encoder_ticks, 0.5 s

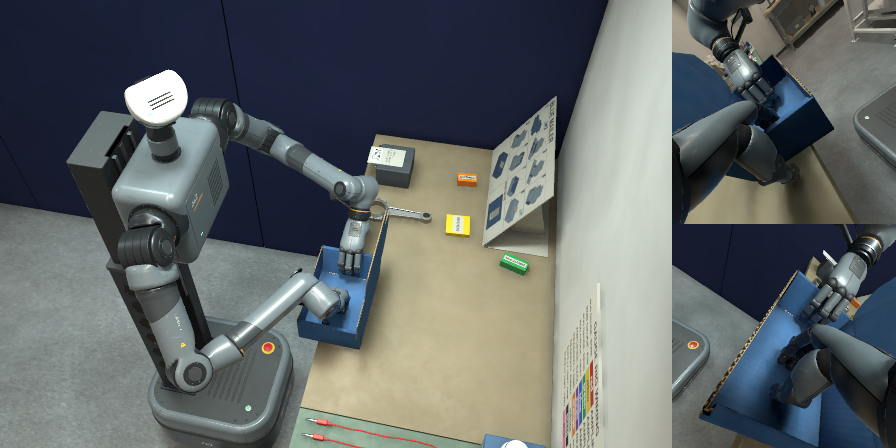R joints 20 38 -48 113 55 -67 -30, 433 -41 821, 0 -9 -100, 10 99 -9, 32, tips 17 23 123, 26 71 125, 6 71 124, -15 71 121. L joints 8 40 -24 111 74 -75 -59, 446 147 833, 2 -6 -100, 2 100 -6, 52, tips 17 -17 124, 27 -86 125, 6 -86 124, -16 -84 121. Torso joints 706. Base. Camera 709 -998 2406, -16 62 -77, 97 23 -2
2273,2479,1507,3339,2674,1288,1710,32,17,23,123,26,71,125,6,71,124,-15,71,121,2140,2508,1774,3315,2889,1192,1379,52,17,-17,124,27,-86,125,6,-86,124,-16,-84,121,706,0,0,2048

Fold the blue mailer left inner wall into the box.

2273,2477,1498,3329,2666,1286,1709,34,17,22,124,26,75,125,6,71,124,-15,71,121,2142,2509,1775,3311,2892,1190,1377,47,17,-22,124,27,-86,125,6,-85,124,-16,-82,121,706,0,0,2048
